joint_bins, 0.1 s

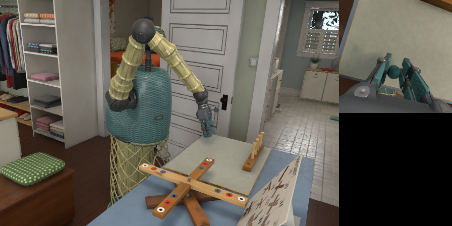R joints 144 3 56 127 -71 -37 79, 479 165 89, 27 14 -95, 46 -89 -1, 29. Torso joints 533. Base. Camera 1556 -834 669, -79 53 -31, 54 84 5

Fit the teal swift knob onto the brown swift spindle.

126 137 124 127 128 125 118 1 128 128 128 128
